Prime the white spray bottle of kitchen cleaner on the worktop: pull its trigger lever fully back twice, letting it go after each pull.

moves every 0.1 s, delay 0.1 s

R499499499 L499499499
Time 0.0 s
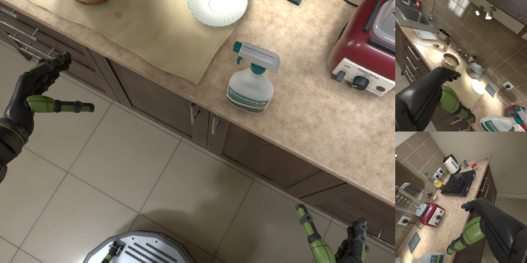C575 R559671254508540591594526480096t515488623i521606624m504606625r487607622l472604602e571666156 L443664316583538541548490413096t515512623i521394624m504394625r487393622l472396602e353687282

Rm500498500
Ri498500500m500481499r500489501l500498501
Ri496500500m500456485r500458494l502476507
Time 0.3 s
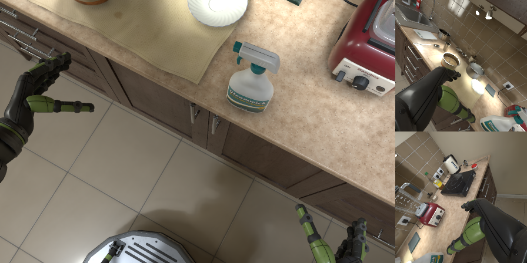C575 R559671254508541591594526480096t515488623i521606624m504606625r487607622l472604602e571666157 L443664316583538541548490413096t515512623i521394624m504394625r487393622l472396602e353687282

Ri495500500m502445462r502437467l506446496
Rm502460457r503451448l507440468
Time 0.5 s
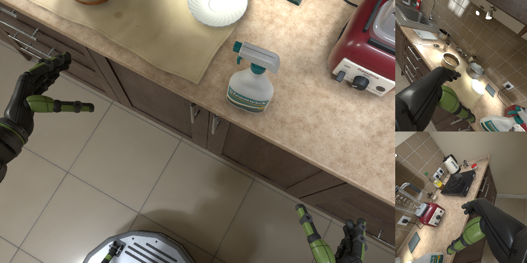C575 R559671254508541591594526480091t515488623i519605624m504583622r487589622l472597606e571666157 L443664316583538541548490413096t515512623i521394624m504394625r487393622l472396602e353687282

Ri498500500m502484470l505463455
Rm501496487l501490465
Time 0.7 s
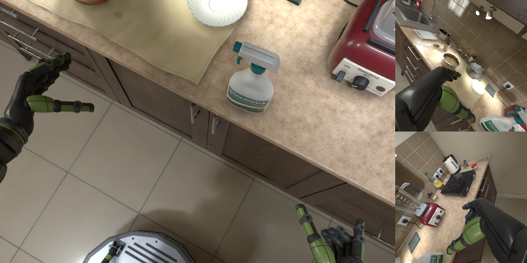C575 R559671254508541591594526480073t515488623i516604624m505547590r489543590l477549597e571666157 L443664316583538541548490413096t515512623i521394624m504394625r487393622l472396602e353687282

Rm500499494l500500486
Rt500501500i500499500m500500496r500500495l500501494
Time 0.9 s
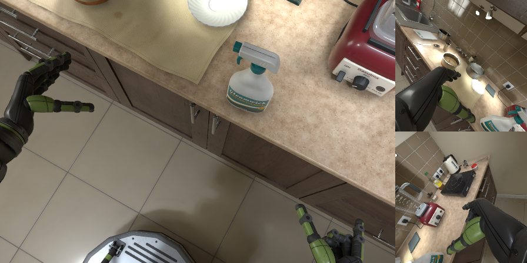C575 R559671254508541591594526480072t515488623i515605624m506544579r490540571l479538566e571666157 L443664316583538541548490413096t515512623i521394624m504394625r487393622l472396602e353687282

R495498505t500512501i500489501m500500497
R488496514499501499500t500516504i500484504m500500497
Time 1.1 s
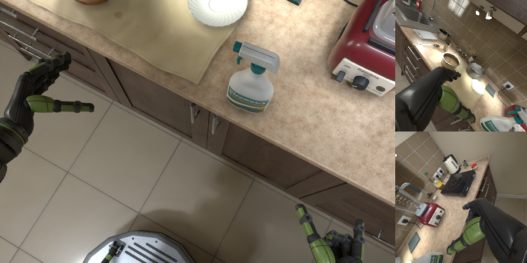C575 R559671254508541591594526480071t515488623i515605624m506543576r490540569l478538562e571666157 L443664316583538541548490413096t515512623i521394624m504394625r487393622l472396602e353687282

R480494525498502499500t500507501i500493501m500500499
R473493534497502499500t500512501i500487501m500500499r500500499l500500499e498495565
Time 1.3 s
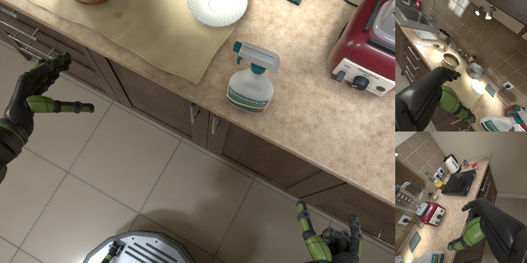C575 R557670257509541591594526479057t515498625i515595626m506544574r490540566l479539560e572666162 L443664316583538541548490413096t515512623i521394624m504394625r487393622l472396602e353687282

R469492539497503499500t501528498i501472498m500500497r500500497l501500497e492484568 Le500499500
R469492539497503499500t500497499i500504499m500500501r500501500l501500500e486471562
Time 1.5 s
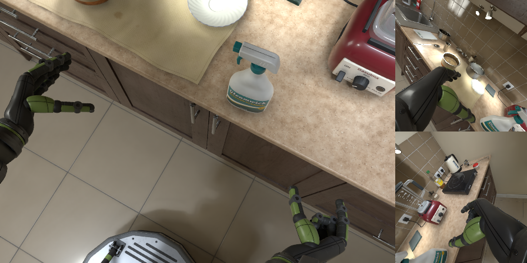C575 R552669264510543590594525477050t515502626i515590627m506544574r490540566l478539559e571665176 L443664316583538541548490413096t515512623i521394624m504394625r487393622l472396602e353687282

R470493538497503499500r500500501l500500501e482466554
R471493538497502498500i499518499e477464549
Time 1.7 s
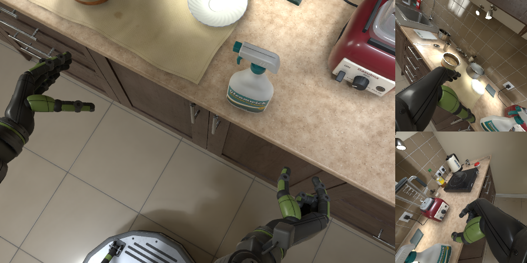C575 R545668273513545588594524474029t516516626i516576627m506543572r490540565l479539558e569660190 L443665316583538541548490413096t515512623i521394624m504394625r487393622l472396602e353687282

R472495540497502499500e472462545
R473496541497502499500e467461541
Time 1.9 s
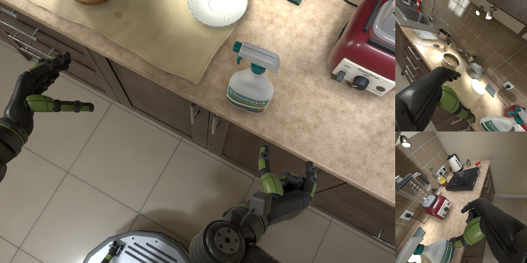C575 R539667282515547587594522472052t515501625i515593626m506543574r490540566l479539559e564652201 L443664316583538541548490413096t515512623i521394624m504394625r487393622l472396602e353687282

R475497541497503499500e463464538
R476498541496503499500e461470535
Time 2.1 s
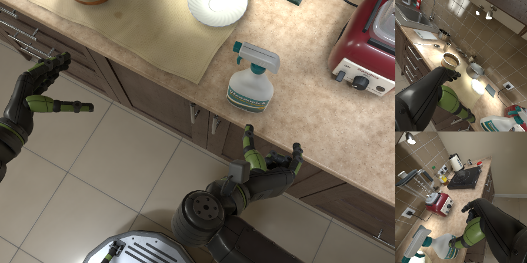C575 R533666291517549585593521470054t515500625i515594626m506544574r490540566l478539559e557643210 L443664316583538541548490413096t515512623i521394624m504394625r487393622l472396602e353687282

R480501541497502499500e463484533
R484504540497502499500
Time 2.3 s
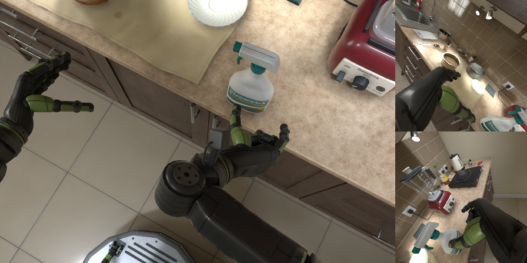C575 R527666300519551583592519467054t515499625i515594626m506544574r490540566l478539559e548637217 L443665316583538541548490413096t515512623i521394624m504394625r487393622l472396602e353687282

R491507533
R497508523498501500500
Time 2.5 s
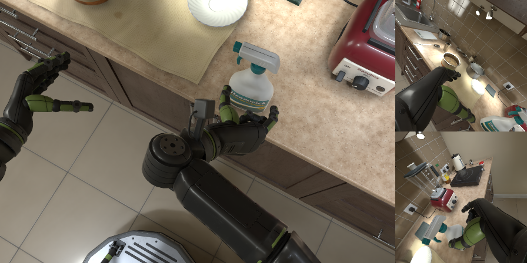C575 R524667309521553582592517465054t515499625i515594626m506544574r490540566l478539559e540636224 L443665316583538541548490413096t515512623i521394624m504394625r487393622l472396602e353687282

R501505511
R501502503
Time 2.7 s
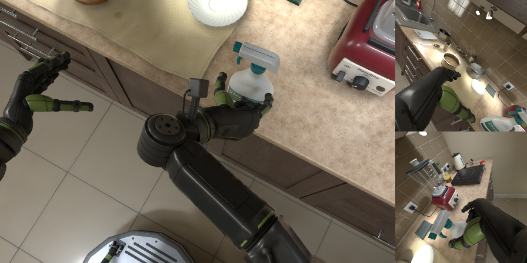C575 R523669315522554581592516464054t515499625i515594626m506544574r490540566l478539559e536637228 L443665316583538541548490413096t515512623i521394624m504394625r487393622l472396602e353687282

hold
hold
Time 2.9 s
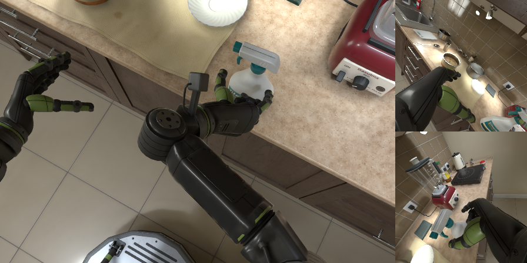C575 R523670316522555581592516463054t515499625i515594626m506544574r490540566l478539559e535638229 L443665316583538541548490413096t515512623i521394624m504394625r487393622l472396602e353687282

hold
hold
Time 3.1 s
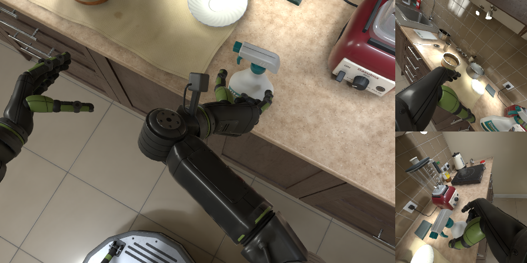C575 R523670316522555581592516464054t515499625i515594626m506544574r490540566l478539559e535638229 L443664316583538541548490413096t515512623i521394624m504394625r487393622l472396602e353687282

R501499498
R501498497
hold
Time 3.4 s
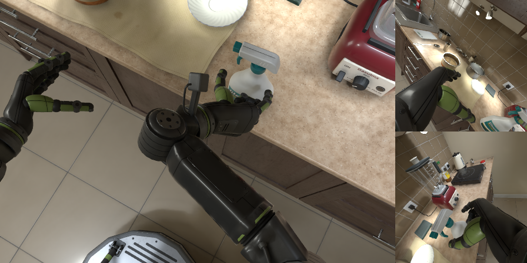C575 R523670316522555581592516464054t515499625i515594626m506544574r490540566l478539559e535638229 L443665316583538541548490413096t515512623i521394624m504394625r487393622l472396602e353687282

hold
hold
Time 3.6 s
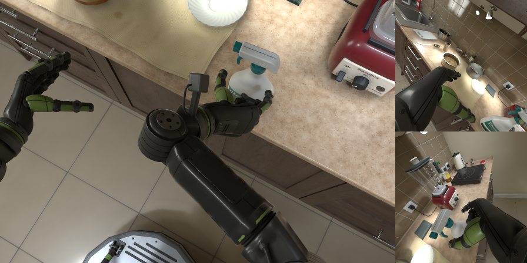C575 R523669316522555581592516464054t515499625i515594626m506544574r490540566l478539559e536638229 L443665316583538541548490413096t515512623i521394624m504394625r487393622l472396602e353687282

R502504505
R504510512
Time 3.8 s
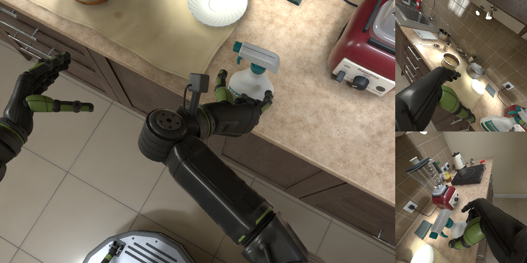C575 R523669316522555581592517464054t515499625i515594626m506544574r490540566l478539559e536638229 L443664316583538541548490413096t515512623i521394624m504394625r487393622l472396602e353687282

R505514518
R505516521
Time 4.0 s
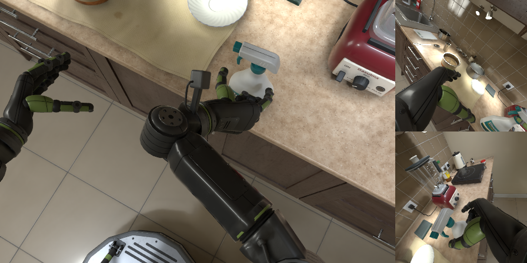C575 R524672319522555581592517464054t515499625i515594626m506544574r490540566l478539559e535639230 L443664316583538541548490413096t515512623i521394624m504394625r487393622l472396602e353687282

R505515520
R505512517t500503500i500498500
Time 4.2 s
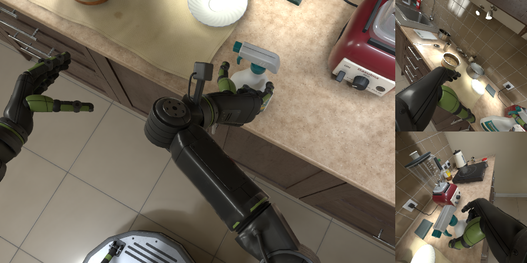C575 R525675324522555581592517463054t515499625i515594626m506544574r490540566l478539559e532642233 L443665316583538541548490413096t515512623i521394624m504394625r487393622l472396602e353687282

R504508512t500506501i500493501m500500499r500500499
R503505507t500502500i500497500m500500499r499500500
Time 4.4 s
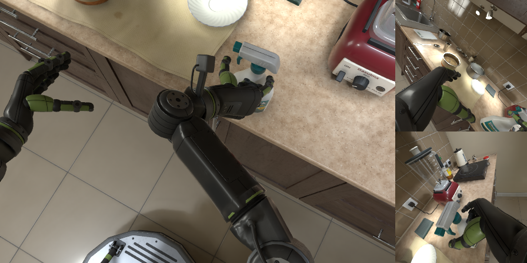C575 R526678328522555581592516464054t515500625i515593626m506544574r490540566l478539559e530644235 L443665316583538541548490413096t515512623i521394624m504394625r487393622l472396602e353687282

R502501502t500509499i500491499m501500500
R502499499500500499500t500507499i500492499m500500501
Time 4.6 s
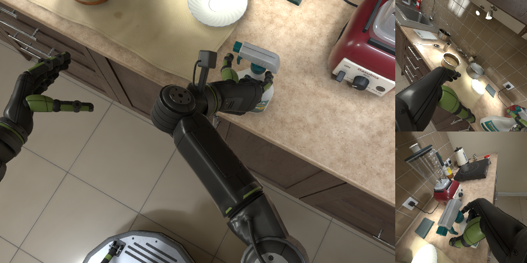C575 R526680330522555581592517464048t515504625i515589626m506544574r490540566l478539559e529645236 L443665316583538541548490413096t515512623i521394624m504394625r487393622l472396602e353687282

R502499498500500498500t500509500i500490500
R501498498500500497500t499510500i500502500r501500500
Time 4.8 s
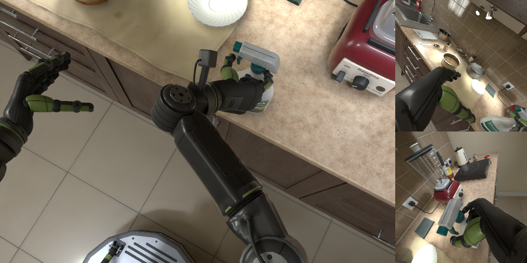C575 R527680330522555581592516464040t515509624i515584625m507544574r489540566l478539559e529646236 L443664316583538541548490413096t515512623i521394624m504394625r487393622l472396602e353687282

R501498498499500497500t500506500i501494500m500500499
R502498498498500496500t501517498i502481498m500500497r500501498l501500498
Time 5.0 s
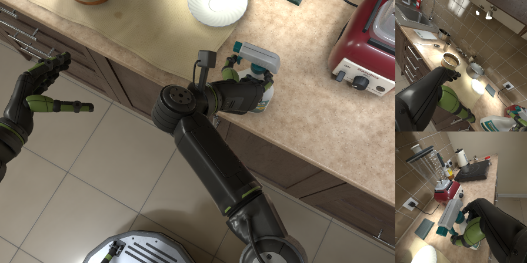C575 R527680330523554581592514464038t515511625i515583626m506544575r490540566l478539559e528646236 L443664316583538541548490413096t515512623i521394624m504394625r487393622l472396602e353687282

R503499497498500496500t502527495i504467494r500500497
R503498497499500496500t502530494i504468493m500500497r500500497l501500497
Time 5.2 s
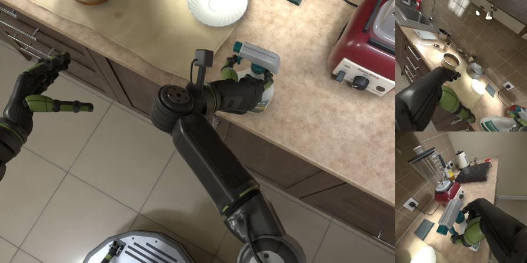C575 R527680330525555580592511463036t515512625i515582626m506544573r490540566l479539559e528645236 L443665316583538541548490413096t515512623i521394624m504394625r487393622l472396602e353687282

Rt502531492i503468491m500500497r500500497
R500496498t504530491i503469490m500500497r500500497l501500498
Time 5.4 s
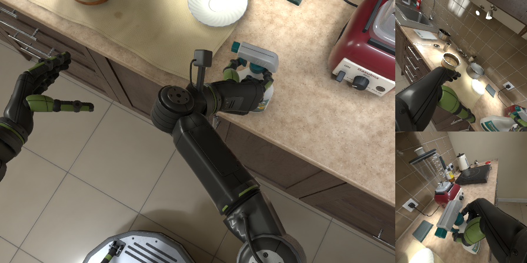C575 R528681330526555579593508463025t514519624i516574625m506544571r490540563l479539557e528645236 L443665316583538541548490413096t515512623i521394624m504394625r487393622l472396602e353687282

Rm500500497r500500497l500500498
Rm500500497r500500497l500500498
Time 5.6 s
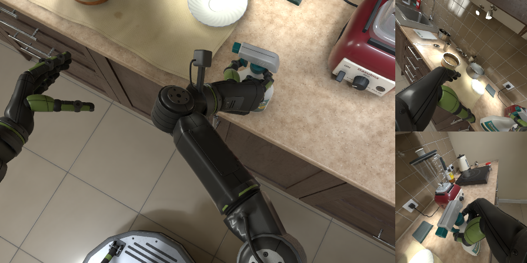C575 R528680330527555579593507463024t513520624i514574625m506544569r490540562l479539556e528645236 L443665316583538541548490413096t515512623i521394624m504394625r487393622l472396602e353687282

Rt505525493i504472492m500500497l500500498
Rt505517497i503480496m500500497r500501497l500501498
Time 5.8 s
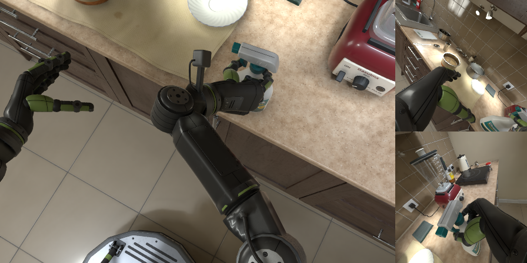C575 R528680330527555579593507463024t513521624i514574625m506544567r490540560l479539554e528645236 L443665316583538541548490413096t515512623i521394624m504394625r487393622l472396602e353687282

Rt504511498i502485497m500500497l500501498
Rt505515497i503482496
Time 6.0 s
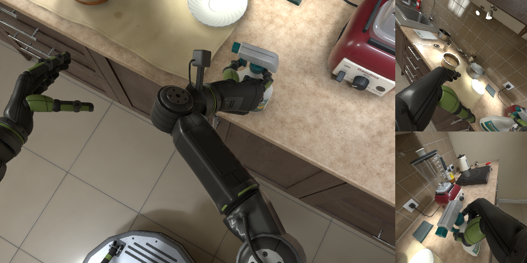C575 R528680330527555579593507463024t513520624i514575625m506544566r490540559l479540553e528645236 L443665316583538541548490413096t515512623i521394624m504394625r487393622l472396602e353687282

R500496497t504512498i502485497m500501498r499501499l500501499
R500495496l500501499
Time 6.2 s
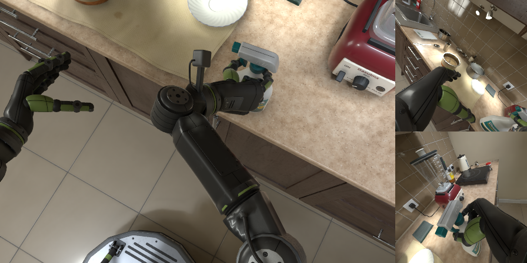C575 R528680330527555579593507463025t514520624i514575625m506544564r490541557l479540552e528645236 L443665316583538541548490413096t515512623i521394624m504394625r487393622l472396602e353687282

Rr500501499
Rr500501499l500501499
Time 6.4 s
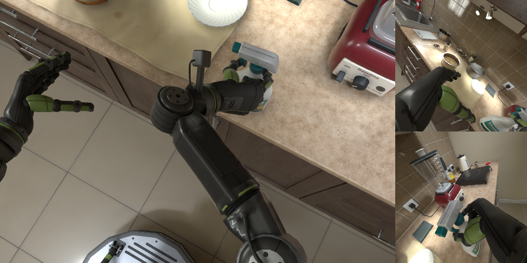C575 R528680330527555579593507463026t514519624i514575625m506545563r490541557l478541552e528645236 L443665316583538541548490413096t515512623i521394624m504394625r487393622l472396602e353687282

Rt503517497i503482496r500502499
Rt504520496i504479495
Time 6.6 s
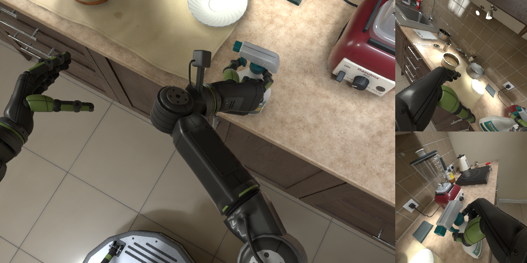C575 R528680330527555579593507463026t515519624i514575625m506545563r490542556l478542551e528645236 L443665316583538541548490413096t515512623i521394624m504394625r487393622l472396602e353687282

Rt502512498i502487498r500501500
Rt500501500i500498500r500499500
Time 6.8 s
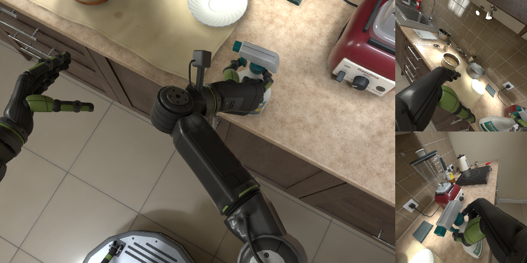C575 R528680329527555579593507463025t514520624i514574625m506545563r490543556l478542551e528645236 L443665316583538541548490413096t515512623i521394624m504394625r487393622l472396602e353687282

R500497498t500497500i500502500
Rt501497500i500502500r500499500
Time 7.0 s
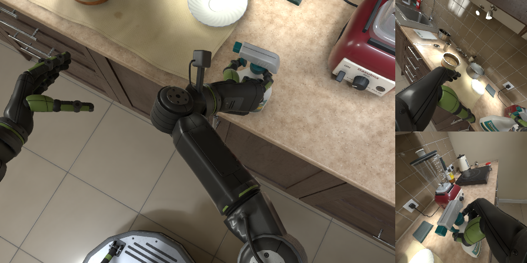C575 R528680330527555579593508463029t514517624i513577626m506545563r490543556l478542551e528645236 L443665316583538541548490413096t515512623i521394624m504394625r487393622l472396602e353687282

R500498498500500501500t501497500i501503500m500500502r500499502l500499501
R499498498501500503500t501489500i502511500m500499506l501498503
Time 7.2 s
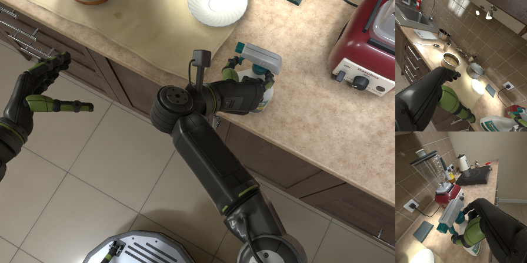C575 R527679330527555579593508463038t514511624i513582626m506545563r490542556l478542551e528645236 L443665316583538541548490413096t515512623i521394624m504394625r487393622l472396602e353687282

R499499498502500504500t501488499i503512499r500499506l501498506
R498501499502500505500t502490499i502508499m500500506r500499504l500499504
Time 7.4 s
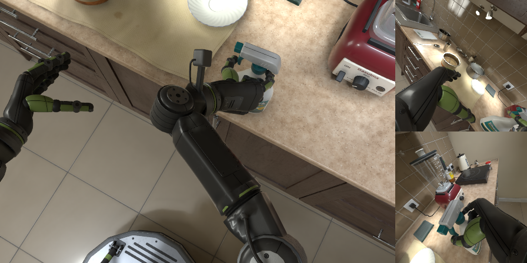C575 R527679330526555580593510464043t514507625i514586626m506544565r490541557l478541552e528645236 L443665316583538541548490413096t515512623i521394624m504394625r487393622l472396602e353687282

R498502499501500505500t500499500i500491500m500500507r500499507l500499506
Ri500486500
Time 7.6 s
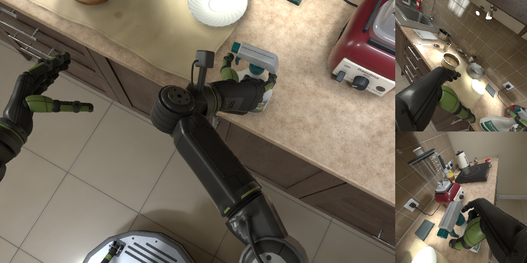C575 R527679330524554581592514464055t515499624i515594625m506544569r490541561l478540556e529645236 L443664316583538541548490413096t515512623i521394624m504394625r487393622l472396602e353687282

R501499498500500500500i500487500
R501499498500500498500i500488500
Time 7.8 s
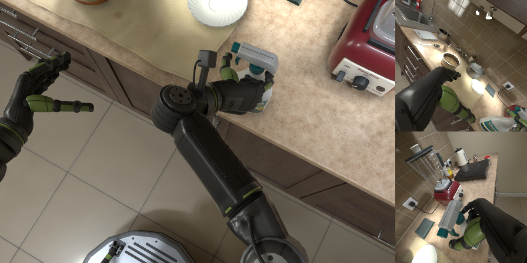C575 R526679330522555581592516464049t515500624i515584625m506544574r490540565l478539559e529645235 L443665316583538541548490413096t515512623i521394624m504394625r487393622l472396602e353687282

R501498498499500497500t500506501i500496500m500500499
R501498498499500497500t501517500i501487498m500500497r500501498l501501498
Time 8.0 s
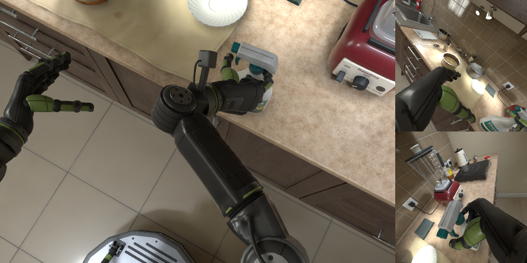C575 R527680330523555580592515463046t515501624i515579625m506544575r490540566l478539560e529645235 L443665316583538541548490413096t515512623i521394624m504394625r487393622l472396602e353687282

R502498498499500496500t502528498i503478495r500500497
R502498498499500496500t502530497i504471493m500500497r500500497l501500497
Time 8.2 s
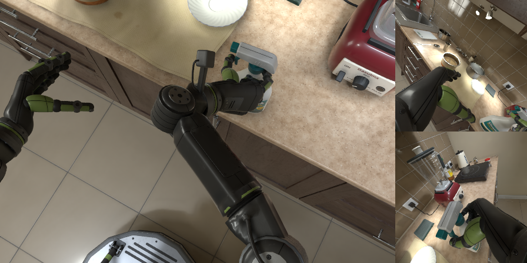C575 R527680330524555580592512463041t515505625i515578625m506544573r490540565l478539559e528645236 L443665316583538541548490413096t515512623i521394624m504394625r487393622l472396602e353687282

R502497497499500496500t501526497i504473493m500500497r500500497l501500498
Rt502529493i505468489m500500497r500500497l500500498
